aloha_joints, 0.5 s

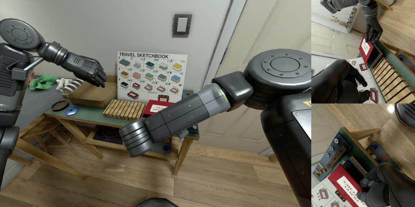R joints 119 2 -106 117 64 -98 -67, 470 9 912, 99 -8 -14, -15 -21 -97, 0, tips 15 41 124, 21 55 126, 5 52 126, -13 48 122, -28 50 109. L joints 83 51 -31 91 102 -97 -65, 531 272 1021, 42 -5 -91, 12 99 0, 1, tips 15 -35 124, 16 -58 126, 6 -44 74, -10 -40 66, -21 -39 60. Torso joints 174. Base. Head 4 33. Camera 171 8 1260, 73 6 -68, 7 -100 -1
[1.447, 0.885, -0.547, 1.590, 1.772, -1.692, -1.127, 0.01, 0.015, -0.035, 0.124, 0.016, -0.058, 0.126, 0.006, -0.044, 0.074, -0.010, -0.040, 0.066, -0.021, -0.039, 0.060, 2.076, 0.028, -1.847, 2.036, 1.122, -1.706, -1.177, 0.00, 0.015, 0.041, 0.124, 0.021, 0.055, 0.126, 0.005, 0.052, 0.126, -0.013, 0.048, 0.122, -0.028, 0.050, 0.109, 0.174, 0.000, 0.000, 0.000, 0.068, 0.571]

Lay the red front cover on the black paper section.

[1.451, 0.886, -0.546, 1.591, 1.774, -1.695, -1.125, 0.01, 0.015, -0.035, 0.124, 0.016, -0.058, 0.126, 0.006, -0.044, 0.075, -0.010, -0.040, 0.065, -0.021, -0.039, 0.060, 2.067, 0.050, -1.883, 1.983, 1.079, -1.650, -1.233, 0.00, 0.014, 0.059, 0.117, 0.020, 0.043, 0.121, 0.005, 0.048, 0.124, -0.012, 0.044, 0.120, -0.028, 0.050, 0.109, 0.174, 0.000, 0.000, 0.000, 0.068, 0.572]
